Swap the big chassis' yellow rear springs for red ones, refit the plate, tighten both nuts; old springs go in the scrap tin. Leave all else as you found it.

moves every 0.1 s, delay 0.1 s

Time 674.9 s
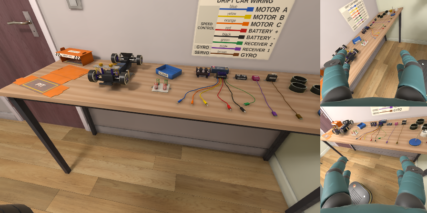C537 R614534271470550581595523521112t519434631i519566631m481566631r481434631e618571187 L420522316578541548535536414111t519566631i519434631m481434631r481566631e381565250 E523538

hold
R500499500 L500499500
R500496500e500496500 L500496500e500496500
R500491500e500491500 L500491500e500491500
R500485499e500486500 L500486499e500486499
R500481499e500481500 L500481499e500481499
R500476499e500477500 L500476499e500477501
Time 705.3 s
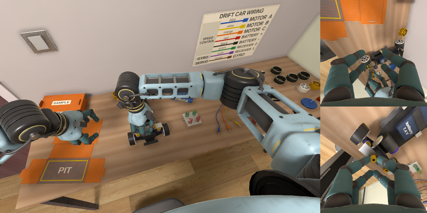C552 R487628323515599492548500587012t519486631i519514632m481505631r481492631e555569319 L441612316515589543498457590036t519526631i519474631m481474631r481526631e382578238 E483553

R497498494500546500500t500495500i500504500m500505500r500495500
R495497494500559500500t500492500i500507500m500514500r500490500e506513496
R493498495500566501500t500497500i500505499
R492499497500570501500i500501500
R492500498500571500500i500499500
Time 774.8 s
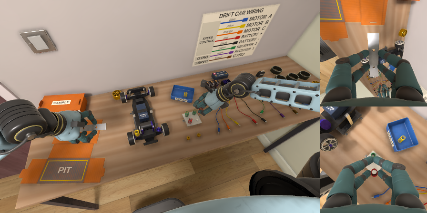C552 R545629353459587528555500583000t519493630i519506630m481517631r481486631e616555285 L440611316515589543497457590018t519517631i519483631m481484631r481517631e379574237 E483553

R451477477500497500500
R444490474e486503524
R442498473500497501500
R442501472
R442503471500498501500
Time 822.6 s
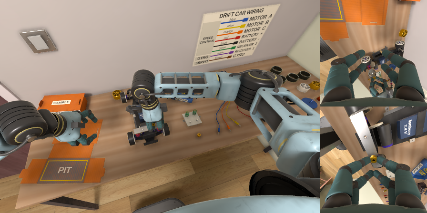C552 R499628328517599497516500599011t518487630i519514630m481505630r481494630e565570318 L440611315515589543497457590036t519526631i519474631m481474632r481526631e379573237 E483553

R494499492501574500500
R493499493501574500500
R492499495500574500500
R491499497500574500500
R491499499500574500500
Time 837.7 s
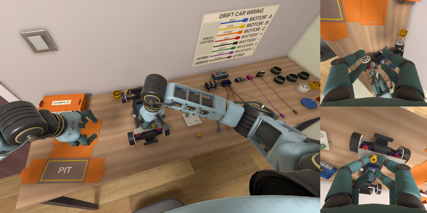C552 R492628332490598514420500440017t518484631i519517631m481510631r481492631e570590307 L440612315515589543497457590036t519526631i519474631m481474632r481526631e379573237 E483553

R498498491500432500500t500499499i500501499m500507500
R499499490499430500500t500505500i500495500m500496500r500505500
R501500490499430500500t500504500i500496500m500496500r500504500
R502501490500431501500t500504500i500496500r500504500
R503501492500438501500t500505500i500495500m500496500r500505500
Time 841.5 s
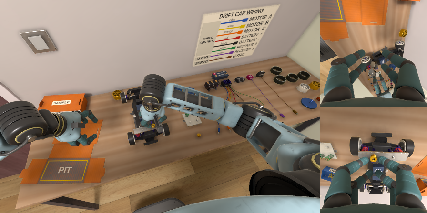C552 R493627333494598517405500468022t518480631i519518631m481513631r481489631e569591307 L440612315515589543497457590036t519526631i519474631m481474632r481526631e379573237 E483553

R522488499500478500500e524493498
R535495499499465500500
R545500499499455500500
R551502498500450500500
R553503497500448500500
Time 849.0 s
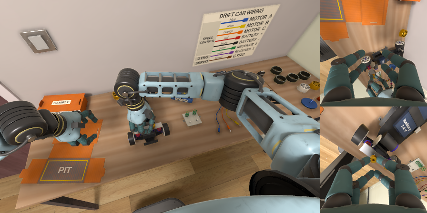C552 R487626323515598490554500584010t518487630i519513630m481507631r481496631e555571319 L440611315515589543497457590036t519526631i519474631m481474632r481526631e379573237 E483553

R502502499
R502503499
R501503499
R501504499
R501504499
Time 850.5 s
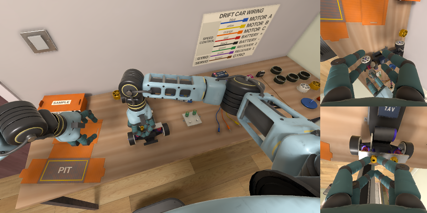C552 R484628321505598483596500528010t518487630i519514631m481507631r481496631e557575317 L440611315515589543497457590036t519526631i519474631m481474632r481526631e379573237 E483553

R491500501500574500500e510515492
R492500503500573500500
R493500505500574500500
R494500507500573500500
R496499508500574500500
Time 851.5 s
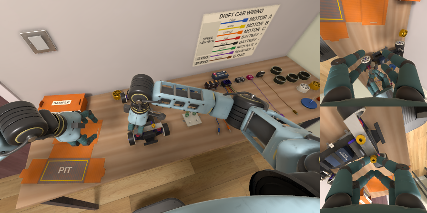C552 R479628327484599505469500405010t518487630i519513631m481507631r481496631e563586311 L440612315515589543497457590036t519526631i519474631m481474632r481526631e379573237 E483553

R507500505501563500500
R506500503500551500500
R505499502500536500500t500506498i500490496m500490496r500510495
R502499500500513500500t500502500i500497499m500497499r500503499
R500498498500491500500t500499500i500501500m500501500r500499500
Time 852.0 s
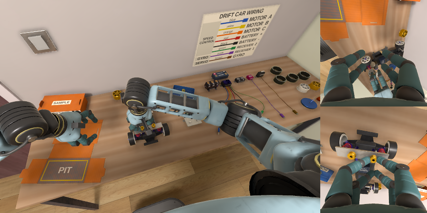C552 R482628329493599516408500461011t518486631i519513631m481507631r481496631e559591308 L440612315515589543497457590036t519526631i519474631m481474632r481526631e379573237 E483553

R497497497500469500500t500497500i500503500m500503500r500497500
R496497495500452500500t500495500i500505500m500505500r500495500
R495497493500439500500t500493500i500507500m500510500r500487500
R496498492500432501500t500497500i500503500r500488500
R497499491500429501500t501500500
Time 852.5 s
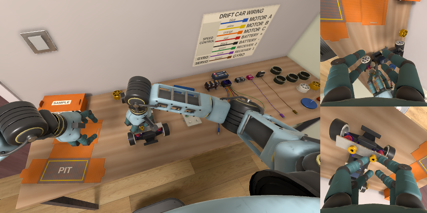C552 R480627328488599512433500426022t518480631i519518631m481513631r481489631e561588310 L440612315515589543497457590036t519526631i519474631m481474632r481526631e379573237 E483553

R499499491500427501500t500502500m500503500e504489507
R501499490500427500500t500501500
R503499489500426500500
R505499490500427500500
R507499491500426500500
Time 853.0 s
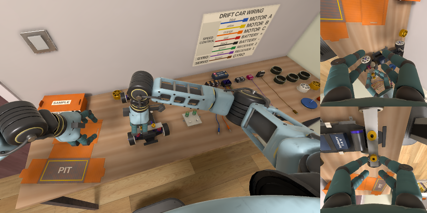C552 R479627324484599495532500405023t518480631i519519631m481519631r481481631e563582313 L440612315515589543497457590036t519526631i519474631m481474632r481526631e379573237 E483553

R509499493500427500500
R510499495499426500500
R510499497499426500500
R511500499499426500500t500505500i500496500m500494500r500506500
R510500501500427501500
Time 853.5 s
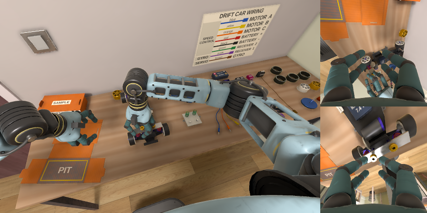C552 R483627321498598483599499484023t518480631i519519631m481519631r481481631e559577317 L440611315515589543497457590036t519526631i519474631m481474632r481526631e379573237 E483553

R510501503500428501500t500505500i500496500m500494500r500506500
R509501504500435500500t500505500i500496500m500494500r500506500
R507502504500445500500t500505500i500496500m500494500r500506500
R504501503500464500500t500500499i500501500m500494500r500506500
Rm500494500r500506500
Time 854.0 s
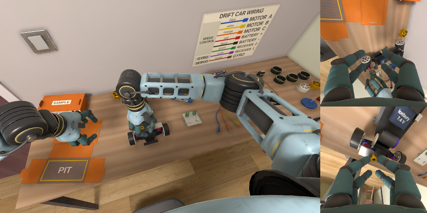C552 R487627322513598489566500575013t519487632i519515631m481511631r481490631e555571319 L440611315515589543497457590036t519526631i519474631m481474632r481526631e379573237 E483553

Rt500503499i500496499m500497499r500503499
Rt500508498i500490497m500494496r500506496
R501500499500500500500t500511497i500486495m500489494r500511494
R501500499500503500500t500511496i500486494m500488494r500512494
R501500497500516500500
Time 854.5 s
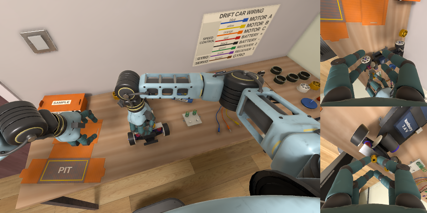C552 R487627323515598491554500584011t519488631i519515631m481506630r481494630e555571319 L440612315515589543497457590036t519526631i519474631m481474632r481526631e379573237 E483553

R499501496500533500500e502509497
R497501495500551500500e506513495
R495501495500564500500
R494500495500571500500
R492500497500573500500
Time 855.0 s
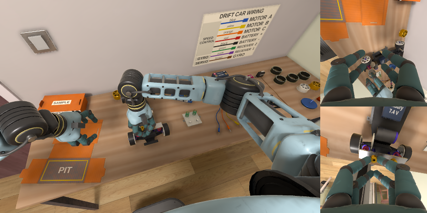C552 R485628321507598484592500538010t519488631i519514631m481506630r481494630e557574318 L440612315515589543497457590036t519526631i519474631m481474632r481526631e380573237 E483553

R492500499500573500500
R492500501500574500500
R493500502500574500500
R494500504500574500500
R495500506500574500500
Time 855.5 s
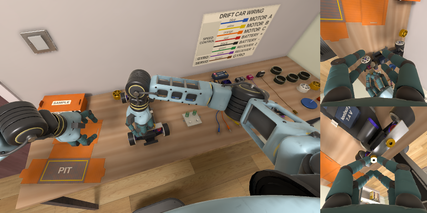C552 R481628322489599487577500436010t519488631i519514631m481506630r481494630e561579315 L440612315515589543497457590036t519526631i519474631m481474632r481526631e379573237 E483553

R497500507500574500500e505516491
R499500507500573500500
R501500508500573500500
R502500507500573500500
R504500507501573500500
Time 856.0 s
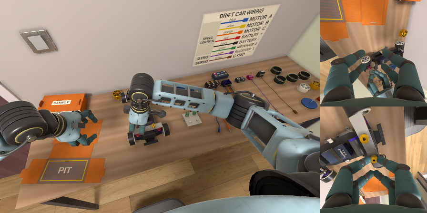C552 R480628326484599503480500402010t518488631i519514631m481506630r481494630e563585312 L440612315515589543497457590036t519526631i519474631m481474632r481526631e379573237 E483553

R505500506501570500500
R506500505501564500500
R505500503500551501500
R504499501501536500500t500508497i500490497m500492496r500508496
R502499499500513500500t500503499i500497499m500497499r500503499
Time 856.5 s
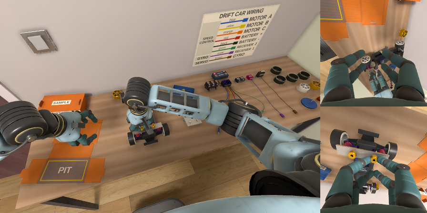C552 R482628329493599516408500461011t518488631i519514631m481506630r481494630e559591308 L440612315515589543497457590036t519526631i519474631m481474632r481526631e379573237 E483553

R499499498500492500500t500499500i500501500m500501500r500499500
R496498497500469500500t500497500i500503500m500503500r500497500
R495497495500452500500t500495500i500505500m500505500r500495500
R495497493500439501500t500493500i500507500m500511500r500489500
R496498492500432501500i500503500
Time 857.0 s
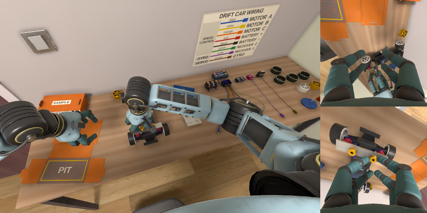C552 R480627328489599513426500433019t518483631i519518631m481510630r481490630e560589309 L440612315515589543497457590036t519526631i519474631m481474632r481526631e379573237 E483553

R497499491500428501500t500499500i500501500r500492500
R499499490500427500500i500499500m500504500
R501499489500427500500
R503499490500427500500
R506499491500427501500
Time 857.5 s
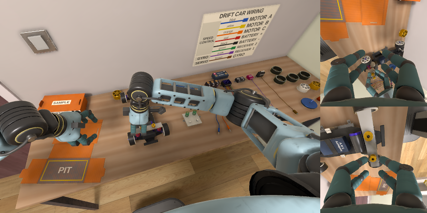C552 R479627324484599496522500402023t518480631i519520631m481519631r481481631e563583313 L440612315515589543497457590036t519526631i519474631m481474632r481526631e379573237 E483553

R507499492499426501500
R509499493499426500500
R509499495500426500500
R510499497500427500500
R510500499500427500500t500505500i500495500m500496500r500504500
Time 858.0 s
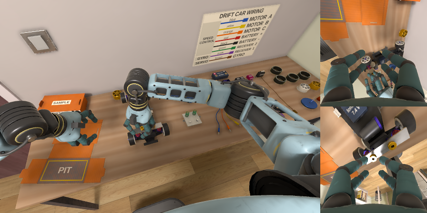C552 R482627321496599483597500474023t518481631i519520631m481520631r481481631e560577316 L440612315515589543497457590036t519526631i519474631m481474632r481526631e379573237 E483553

R511501501500427500500
R510501502500428500500t500505500i500495500
R509501504500434500500t500505500i500495500m500496500r500504500
R507501504499445500500t500501499i500495500m500496500e493495502
R504501503499464500500i500501500r500504501
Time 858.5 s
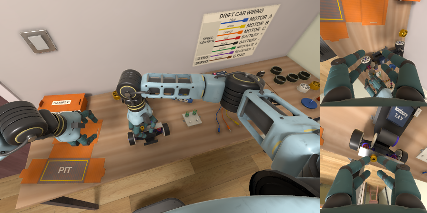C552 R487627322512599488572499570013t519486632i519515631m481515631r481485631e556572318 L440612315515589543497457590036t519526631i519474631m481474632r481526631e379573237 E483553

R503501501m500496501r500504501
Ri500500499m500496500r500504500
Rt500499501m500496501r500506500
Rm500495500r500506500
Rm500495500r500505500
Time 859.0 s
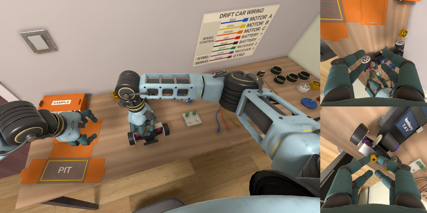C552 R487627323515598490554500584015t519485631i519516631m481509631r481492631e555571319 L440611315515589543497457590036t519526631i519474631m481474632r481526631e379573237 E483553

Rt500503499i500497499m500497498r500503498
R500500498500508500500t500506497i500492497m500493496r500507496
R498500497500524500500t500505498r500506497
R496500496501542500500i500494499m500495498r500505498
R494499495501558500500i500493498m500494497
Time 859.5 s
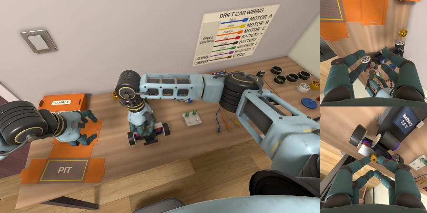C552 R487628322513598488566500575012t518486630i519514630m481507630r481494631e555572319 L440611315515589543497457590036t519526631i519474631m481474632r481526631e379573237 E483553

R493499495500567500500t500505499i500492498m500493497r500507497
R491500496500572501500t500506498i500491497m500492496r500508496
R491500499500573501500i500490496m500490495r500509495
R491500501500574500500t500507497i500488495m500489495r500511495
R492499503500574500500t500508497i500487495m500488495r500512495
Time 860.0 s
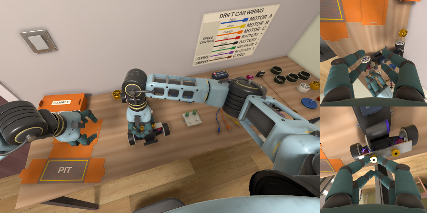C552 R483628321497599483599500486011t518487631i519514631m481506630r481495630e559576317 L440611315515589543497457590036t519526631i519474631m481474632r481526631e379573237 E483553

R493500504500574500500
R494500506500573500500r500511494e508514492
R496499507500573500500e505515491
R498499508500573500500
R500500509500574500500
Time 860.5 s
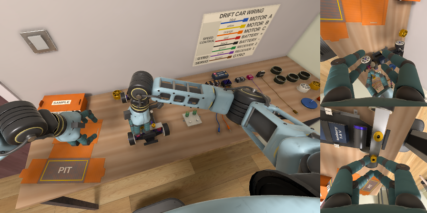C552 R479628324484599494534500406011t518487631i519513630m481506631r481495630e563582314 L440611315515589543497457590036t519526631i519474631m481474632r481526631e379573237 E483553

R502499509500574500500
R504499508500574500500
R505499507500571500500
R507500506500567500500
R507499504500557500500
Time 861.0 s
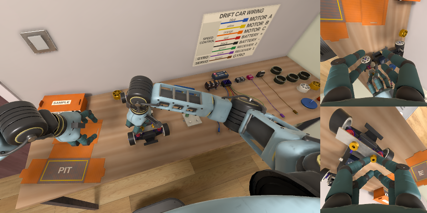C552 R480628328487599511433500425011t518487631i519513631m481506630r481495630e562588310 L440612315515589543497457590036t519526631i519474631m481474632r481526631e379573237 E483553

R506499502501545500500
Rt500504498i500494497m500494497r500506497
R501499499500503500500t500501500i500499500m500500499r500500501
R498498497500479500500t500498500i500502500m500502500r500498500
R496497496500459500500t500496500i500504500m500504500r500496500
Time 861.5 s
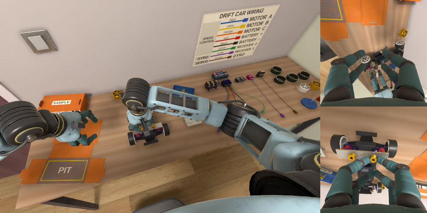C552 R482628329493598516408500462013t518485631i519514631m481507631r481493631e559591308 L440612315515589543497457590036t519526631i519474631m481474632r481526631e379573237 E483553

R495497494500445500500t500493500i500507500m500511500r500489500
R496497492500435500500t501494500r500489500
R497498491500430500500t501499500i500502500m500508500
R498499490500427500500
R500500490500427500500r500498500
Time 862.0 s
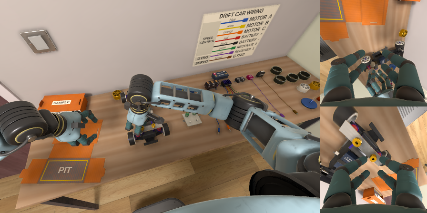C552 R479627326484599504479500402024t519480631i519520631m481518631r481482631e563585312 L440612315515589543497457590036t519526631i519474631m481474632r481526631e379573237 E483553

R502499490499427501500
R504499490499427500500
R506499491500427500500
R508499492500426500500
R509499494500426501500
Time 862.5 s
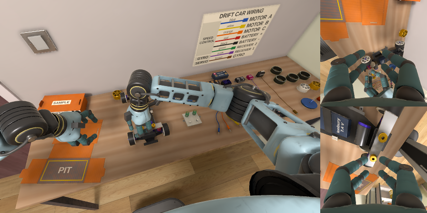C552 R480627322488599488569500427023t519480631i519520631m481519631r481481631e562580315 L440612315515589543497457590036t519526631i519474631m481474632r481526631e379573237 E483553

R510499496499426500500
R510500497500427500500
R511500500500427500500t500505500i500496500m500496500r500504500
R510500502500427501500
R509501503499431500500t500505500i500496500m500496500r500504500
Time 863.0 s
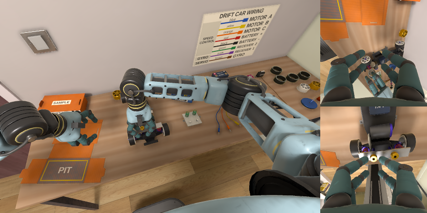C552 R485627321506599484593500537017t519484631i519517631m481517631r481483631e557573318 L440612315515589543497457590036t519526631i519474631m481474632r481526631e379573237 E483553

R508502504500438500500t500505500i500496500m500496500r500504500e492492503
R506501504500454500500t500505500i500496500m500496500r500504500e495497501
R503501502500473500500t500499500i500501500m500496500r500504500e497499500
Rm500496501r500504501
Rm500496500r500504500
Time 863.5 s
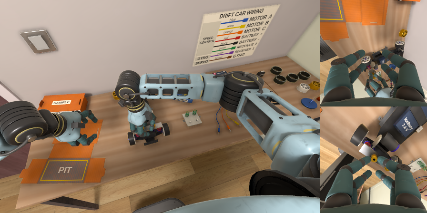C552 R487628323515598491554500584014t519486631i519516631m481512631r481488631e555572319 L440612315515589543497457590036t519526631i519474631m481474632r481526631e379573237 E483553

Rm500495500r500505500
Rm500495500r500506500
R501499498500509500500t500501500i500499500m500499500r500501500
R500499497500524500500t500505498i500493498m500495497r500505497
R498499496500543500500t500505500i500496500m500497500r500503500
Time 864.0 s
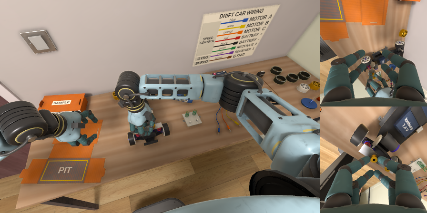C552 R487628323514598490557500582015t519486631i519516631m481507631r481493631e555572319 L440612315515589543497457590036t519526631i519474631m481474632r481526631e379573237 E483553

R495500495500559500500t500501500i500499500m500499500r500502500
R493500495500568500500t500504498i500495498m500494497r500507497
R492500496500572500500t500508496i500490496m500488494r500512494
R492500499500573500500t500509496i500487495m500486493r500514493
R492499501500574500500
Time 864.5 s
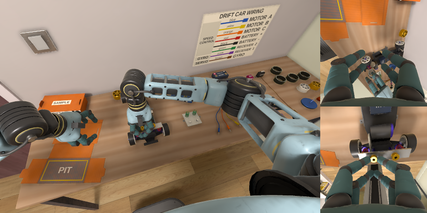C552 R484628321501598482600500507011t519487631i519514631m481506631r481495631e558576317 L440612315515589543497457590036t519526631i519474631m481474632r481526631e379573237 E483553

R492499503501574500500
R493499504500574500500
R494499506500573500500e508514492
R496499507500573500500e506515492
R498499508500574500500
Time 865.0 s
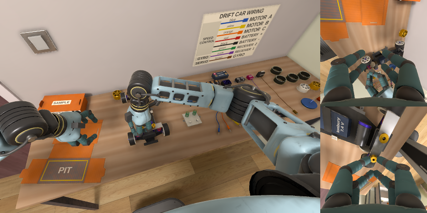C552 R480628323485598491553500415011t519487631i519514631m481506631r481495631e563580314 L440612315515589543497457590036t519526631i519474631m481474632r481526631e379573237 E483553

R500499508500574500500
R502499508500574500500
R504499508500574500500
R506499507501571500500
R506499505501567500500
